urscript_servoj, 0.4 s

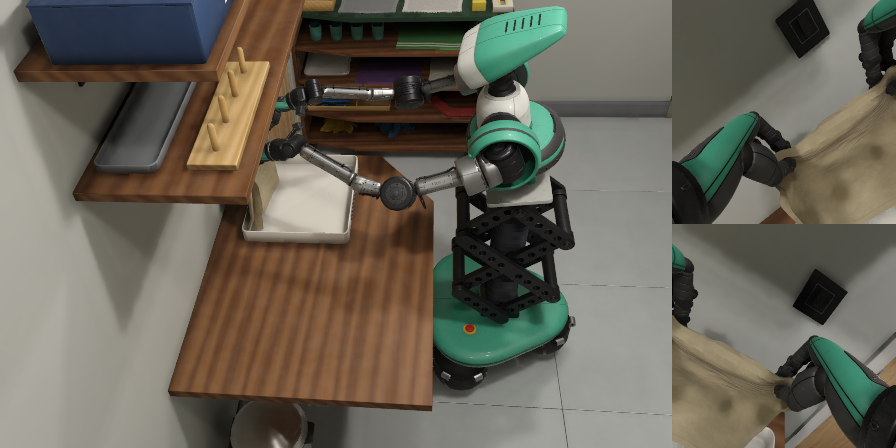R joints 72 7 -37 57 12 -49 37, 798 -76 229, 47 14 -87, 88 -4 47, 4, tips 12 31 123, 21 47 125, 4 53 124, -13 48 120, -28 88 109. L joints 77 13 -42 52 32 -43 17, 806 103 227, 45 -13 -89, -87 17 -46, 4, tips 17 -32 123, 22 -49 125, 4 -54 122, -13 -48 122, -27 -85 110. Torso joints 227. Base. Camera 247 1625 1552, 14 -69 -71, -99 -12 -7
servoj([1.2625, 0.1308, -0.6424, 1.0030, 0.2062, -0.8607, 0.6377]) # right
rq_move(245) # right
set_thumb([0.012, 0.031, 0.123]) # right
set_index([0.021, 0.047, 0.125]) # right
set_middle([0.004, 0.053, 0.124]) # right
set_ring([-0.013, 0.048, 0.120]) # right
set_little([-0.028, 0.088, 0.109]) # right
servoj([1.3395, 0.2276, -0.7339, 0.9161, 0.5537, -0.7542, 0.2968]) # left
rq_move(245) # left
set_thumb([0.017, -0.032, 0.123]) # left
set_index([0.022, -0.049, 0.125]) # left
set_middle([0.004, -0.054, 0.122]) # left
set_ring([-0.013, -0.048, 0.122]) # left
set_little([-0.027, -0.085, 0.110]) # left
set_torso([0.227])
set_base([0.000, 0.000, 0.0000])

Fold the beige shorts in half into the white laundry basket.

servoj([1.1629, 0.2211, -0.6635, 1.2128, 0.2185, -0.9206, 0.6737]) # right
rq_move(255) # right
set_thumb([0.019, 0.059, 0.112]) # right
set_index([0.019, 0.031, 0.117]) # right
set_middle([0.005, 0.048, 0.121]) # right
set_ring([-0.012, 0.047, 0.120]) # right
set_little([-0.027, 0.088, 0.109]) # right
servoj([1.2326, 0.3235, -0.7607, 1.1693, 0.4665, -0.8303, 0.4605]) # left
rq_move(255) # left
set_thumb([0.019, -0.058, 0.113]) # left
set_index([0.019, -0.031, 0.116]) # left
set_middle([0.005, -0.052, 0.122]) # left
set_ring([-0.012, -0.048, 0.121]) # left
set_base([0.000, 0.000, -0.0001])
